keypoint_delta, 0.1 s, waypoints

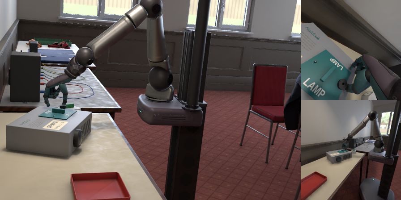R -361 420 1555, 0 100 0, -100 0 -5, 31, tips 7 12 124, 15 73 125, 6 44 74, -10 40 66, -21 39 60. Camera 539, 2 23 97, 100 -9 0

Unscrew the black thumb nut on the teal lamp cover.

R495500485488500499512500499t505512499i500500500m500500499r500500500l500500500
